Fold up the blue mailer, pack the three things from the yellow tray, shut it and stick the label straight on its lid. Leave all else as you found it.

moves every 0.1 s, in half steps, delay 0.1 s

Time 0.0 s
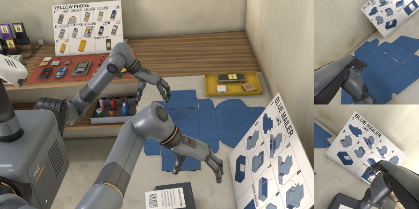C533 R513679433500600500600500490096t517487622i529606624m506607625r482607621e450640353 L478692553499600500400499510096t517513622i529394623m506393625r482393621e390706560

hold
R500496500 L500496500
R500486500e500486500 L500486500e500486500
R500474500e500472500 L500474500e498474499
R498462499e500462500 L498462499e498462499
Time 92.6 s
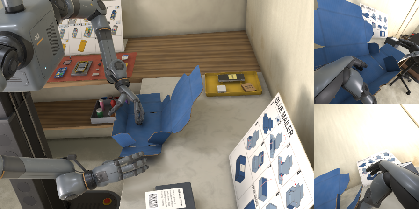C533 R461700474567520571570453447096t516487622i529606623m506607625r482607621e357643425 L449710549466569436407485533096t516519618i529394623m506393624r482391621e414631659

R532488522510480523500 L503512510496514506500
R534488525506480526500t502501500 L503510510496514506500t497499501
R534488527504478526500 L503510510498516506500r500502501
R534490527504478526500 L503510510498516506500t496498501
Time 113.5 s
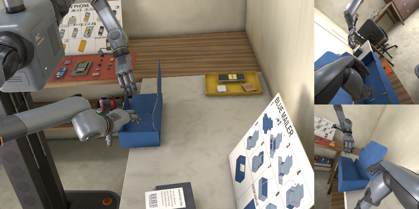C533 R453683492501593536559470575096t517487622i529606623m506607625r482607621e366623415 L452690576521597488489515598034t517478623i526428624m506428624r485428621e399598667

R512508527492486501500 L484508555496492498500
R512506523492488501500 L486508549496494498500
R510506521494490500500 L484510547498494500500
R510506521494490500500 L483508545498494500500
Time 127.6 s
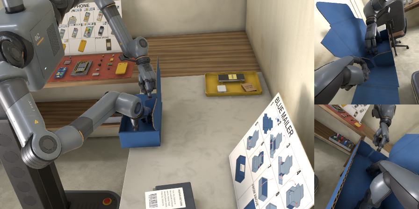C533 R465717535501600501530498596096t517487622i529606623m506607625r482607621e405658442 L470711594490598485451508587000t535423595i530390620m506460564r487462560e416605662

L500500500498500500500
L500500500
Rm500499500
Rm500499500
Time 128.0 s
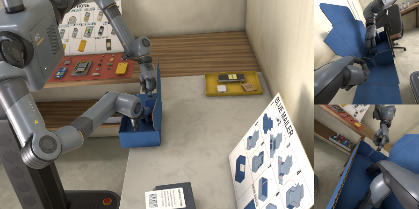C533 R465717535501600501530498596096t517487622i529606623m506607625r482607621e405658442 L470711594490598484453510588000t535423595i530390620m506460564r487462560e417605662

hold
L499494518494502496500
L496484554481506491500
Rm500499500 L488480575473504488500
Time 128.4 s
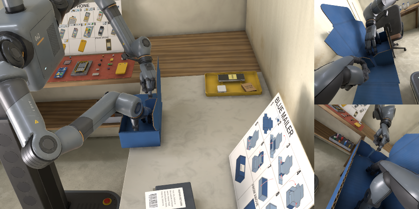C533 R465718535501600501530498596096t517487622i529606623m506607624r482607621e405658442 L470710597491598480455514588000t535423595i530390620m506460564r487462560e413605664

L477478568473496488500
L468478549475486488500
Rm500500501 L458478531477480488500
L454480526477476488500
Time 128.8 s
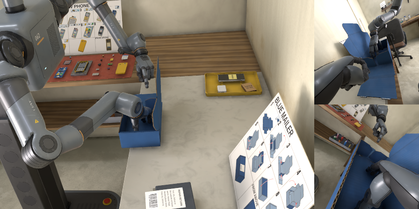C533 R465718535501600501530499596096t517487622i529606623m506607624r482607621e405658442 L465705610502592462453534581000t535423595i530390620m506460564r487462560e401601667

L454480526479476488500
L456482525479476488500
L456482525479476488500
L465486519483482491500
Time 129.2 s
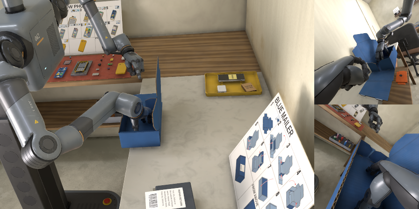C533 R465718535501600501530499596096t517487622i529606623m506607624r482607621e405658442 L456700614516585451445549567000t535423595i530390620m506460564r487462560e395596668

L485494509
hold
L502502500500500500500
hold
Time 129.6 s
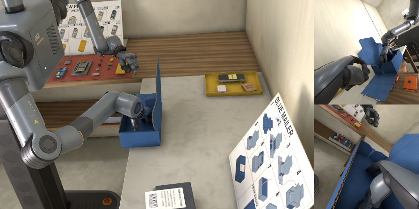C533 R465718535501600501530499596096t517487622i529606623m506607624r482607621e405658442 L452698616524581446442556559000t535423595i530390620m506460564r487462560e393595668

Rm500499501
Lt500502502i500500501m500500501
Lt499516516i500501502m500501513r500502505
Lt494543529i500502503m500489541r501501527
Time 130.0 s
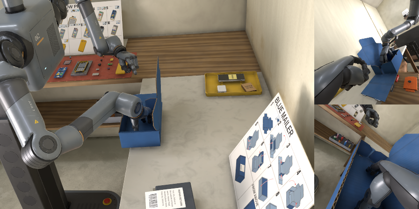C533 R465717535501600501530499596096t517487622i529606623m506607625r482607621e405658442 L452698616524581446442556559000t535424596i530390621m506460565r487463560e393595668

Lt488567527i500504502m500458555r499479554
Lt485566512m500435542r496443554
Lt488548499m500446518r495432530
Lt493527495m500472502r496459507
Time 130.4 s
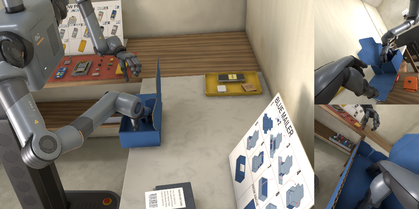C533 R465717535501600501530499596096t517487622i529606623m506607625r482607621e405658442 L452698616524581446442556559074t522494626i529397624m506411625r485427622e393595668

Lm500490499r498482498
Lr499491498
hold
hold
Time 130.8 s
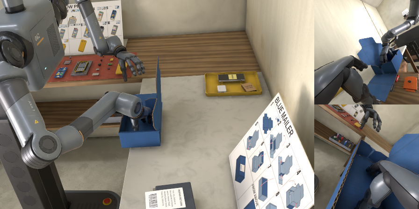C533 R465717535501600501530499596096t517487622i529606623m506607625r482607621e405658442 L452698616524581446442556559096t517513622i529398625m506393625r482395621e393595668

Lt505497501i501494498m500499500
Rm500498500 Lt532478502i502483493m500492499r500497499
Lt555448490i503475487m500479494r499488495
Lt552422470i503471480m500469488r497474487
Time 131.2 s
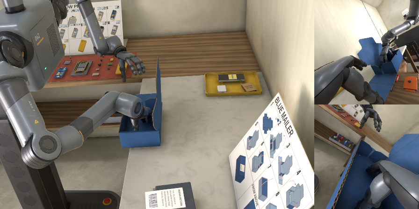C533 R465718535501600501530499596096t517487622i529606623m506607624r482607621e405658442 L452698616524581446442556559096t539500624i530387621m506387624r482391620e393595668

Lt516414455i503474478m500471485r497472482
Lt485434462i502485486m500480487r498478482
Lm500487489
Lt486489496i500500499m500495495
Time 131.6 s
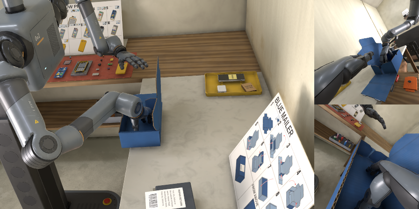C533 R465718535501600501530499596096t517487622i529606623m506607624r482607621e405658442 L452698616524581446442556559033t570405577i533359599m506353607r479359600e393595668

Lt496503506i499505505m500523515r501508507
Lt493511513i498518515m500579517r505548523
Rm500498501 Lt485516515i497523518m500604478r508593503
Lt477517512m500576442r507590455
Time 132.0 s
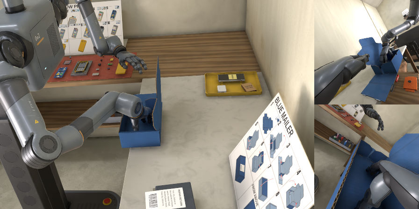C533 R465718535501600501530499596096t517487622i529606623m506607624r482607621e405658442 L452699616524581446442556559001t557407585i532371609m506408625r482390618e393595668

Lt483510505i499511506r503551443
Lt491506501i499509504r500511464
Rm500498501 Lt497505502m500500494r500500490
Lt498503502r500499494
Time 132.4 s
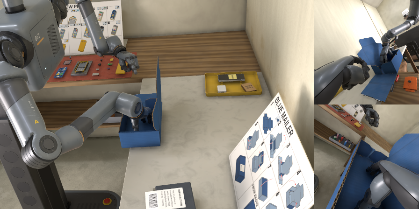C533 R465718535501600501530499596096t517487622i529606623m506607624r482607621e405658442 L452698616524581446442556559000t537421593i530389620m506460566r487463564e393595668

L510502493506504504500t498502502
L529506480515512511500t499501500
Rm500498501 L542508471521518514500
L546510468525518516500
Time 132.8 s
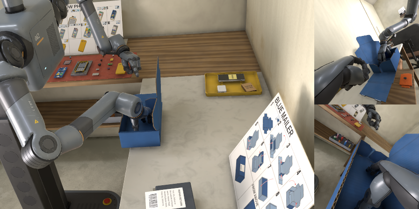C533 R465718535501600501530499596096t517487622i529606623m506607625r482607621e405658442 L455700614517585451443549566000t535423595i530390621m506460565r487462559e394595668

L546508468527518516500
L544508471525518516500
L546510470525518516500
L546512470525518516500
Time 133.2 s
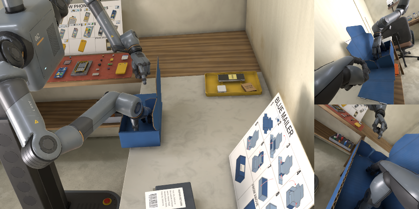C533 R465718535501600501530499596096t517487622i529606623m506607625r482607621e405658442 L465702607500594467448528581000t536423594i530390621m506460565r487462559e399598667

L538516469523516512500
L525526466517512509500
L511532463511506507500
L499534460506498504500
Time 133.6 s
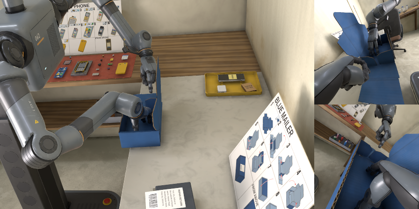C533 R465718535501600501529499596096t517487622i529606623m506607625r482607621e405658442 L472706601490598482455512589000t536423594i530390621m506460565r487462559e411604665

L485526455506488500500
L470506452512478497500
L466492450516472497500
L472486450516470499500
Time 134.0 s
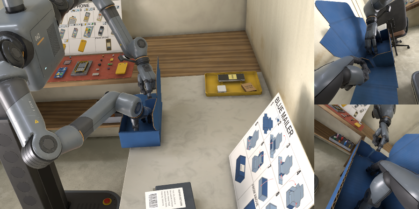C533 R465717535501600501529499596096t517487622i529606623m506607625r482607621e405658442 L468710591491599488445505583000t536423594i530390621m506460565r487462559e414606663

L482490447514470501500
L492492446514468499500e548480476
L498496448514468497500e550498472
L504498450514468497500
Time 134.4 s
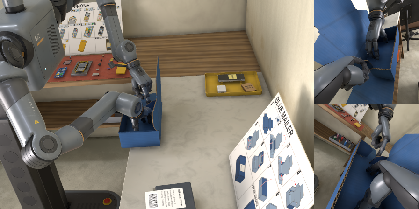C533 R465717535501600501529498596096t517487622i529606623m506607625r482607621e405658442 L464708580494600497427498568000t536423594i529390621m506460565r487462559e421601660

L514500453514470493500
Rm500498500 L525500456514472493500
L524500468510478493500
L515500485i500499499
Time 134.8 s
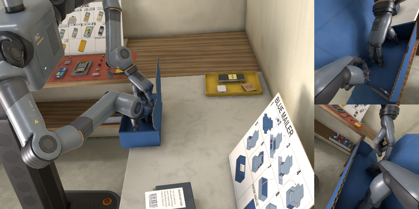C533 R465718535501600501530499596096t517487622i529606623m506607624r482607621e405658442 L468708570498600505414496551000t536423594i529391621m506460565r487462559e433604652

hold
L500500502500500500500
L495500510498506502500
L486500527492518505500
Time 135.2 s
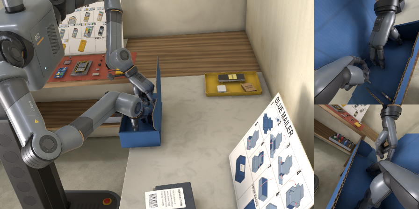C533 R465718535501600501530499596096t517487622i529606623m506607624r482607621e405658443 L469708570499600506413497549000t536423594i529391620m506460565r487462559e436605650

L479500542488528507500
Rm500497501 L480502548486530507500
L488502549486530505500
L498504550486532503500
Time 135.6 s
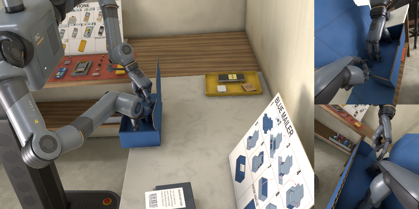C533 R465718535501600501530499596096t517487622i529606623m506607624r482607621e405658443 L465708580495600497426498567000t536423594i530390620m506460565r487462559e423601659

Rm500498501 L508506550486532503500
Rm500498502 L518510549486530503500
L524512546486528501500
L526512546484528501500
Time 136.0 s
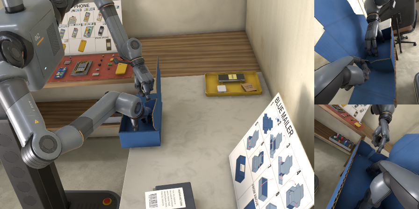C533 R465717535501600501530499596096t517487622i529606623m506607625r482607621e405658443 L467710589492599490442503581000t536423594i530390620m506460565r487462559e416603662

L521508533486522501500e490528503
Rm500498500 L511504515e492518503
L502502502498502500500e500506500
Le500498500
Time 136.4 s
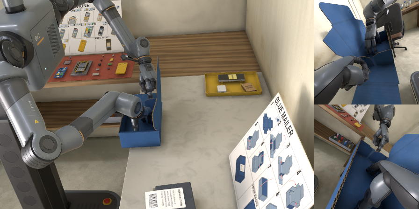C533 R465717536501600501530498596096t517487622i529606623m506607625r482607621e405658442 L470711594490598484452509587000t536423594i530390620m506460565r487462559e413609664

hold
L500500500
L500494520494502498500
L496484556481506493500
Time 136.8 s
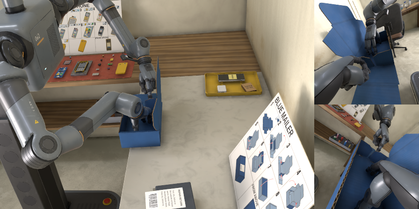C533 R465718535501600501530499596096t517487622i529606623m506607625r482607621e405658442 L470711594490598483452510587000t536423594i530390620m506460565r487462559e413609664

L488478575473504488500
L477478564473496486500
L467478547475488486500
L458478531477480486500
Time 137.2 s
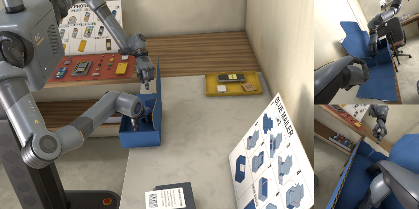C533 R465717536501600501530499596096t517487622i529606623m506607625r482607621e405658442 L466706607498594466454529584000t536423594i530390620m506460565r487462559e403607667

L454480526477476488500
L452482524479476488500
L454482524479476488500
L456482523479476488500
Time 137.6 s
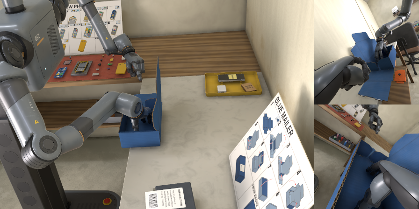C533 R465718535501600501530499596096t517487622i529606623m506607625r482607621e405658442 L455701613516585451444549567000t536423594i530390620m506460565r487462559e393598668

L465486519483482491500
L485494509492492497500
L498498502
L500500500500500500500
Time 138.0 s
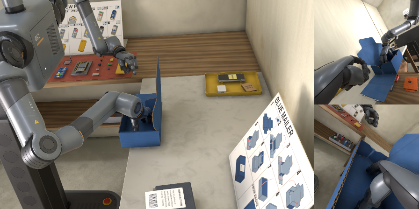C533 R465718535501600501530499596096t517487622i529606623m506607625r482607621e405658442 L451698616524581446442557558000t536423594i530390620m506460565r487462559e391595668

hold
hold
Lt500501502i500500501
Lt498515515i500501502m500501511r500502505
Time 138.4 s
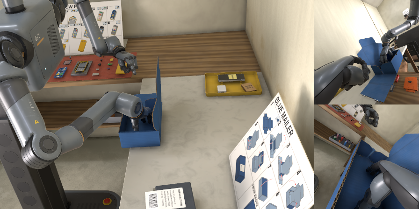C533 R465718535501600501530499596096t517487622i529606623m506607625r482607621e405658442 L451698616524581446442557558000t536423594i530390620m506460565r487462559e391595668

Lt493544530i500503503m500489540r501501528
Lt487570527i500504502m500458555r499479554
Lt485570512i500504502m500435543r496443554
Lt488548499m500446518r495433530
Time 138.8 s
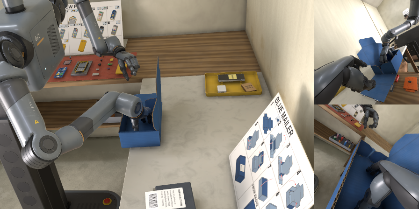C533 R465718535501600501530499596096t517487622i529606623m506607625r482607621e405658442 L451698616524581446442557558064t524489627i529395624m506423623r486442615e391595668

Lt493524495r496459507
Lm500490499r498482498
Lr499491498
hold
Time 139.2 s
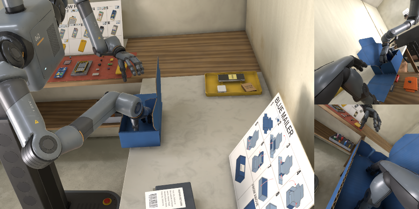C533 R465718535501600501530499596096t517487622i529606623m506607625r482607621e405658442 L451698616524581446442557558096t517512622i529394623m506394625r482396622e391595668

L502504498496492500500
L500506496488480499500r500499500
L498510494484472499500
L500510494482468499500
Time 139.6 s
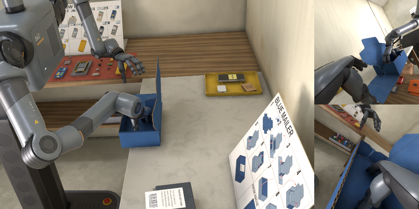C533 R465718535501600501530499596096t517487622i529606623m506607625r482607621e405658442 L451700615532576444436561546096t517513622i529394623m506393625r482393621e391598669

L500510494482468499500
L500510494482468497500
L500512494482468497500
L500512494484470499500
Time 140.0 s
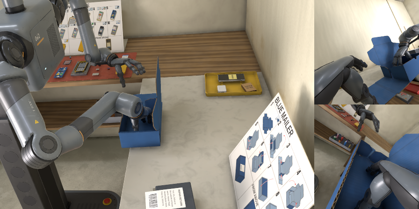C533 R465718535501600501530499596096t517487622i529606623m506607625r482607621e405658442 L451701614545569443429566524096t517513622i529394623m506393625r482393621e390603669

L499510492484470499500
L499510492482468499500
L497510492482468499500
L498512494482470499500
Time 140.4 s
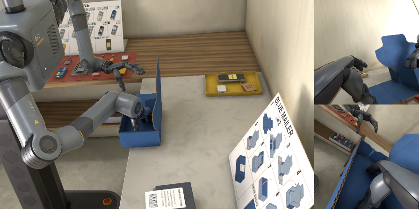C533 R465718535501600501530499596096t517487622i529606623m506607625r482607621e405658442 L451703612558561446427568498096t517513622i529394623m506393625r482393621e388611669

L500514494482470497500
L500520494483472493500
L498536500483476487500
L496556506484482477500
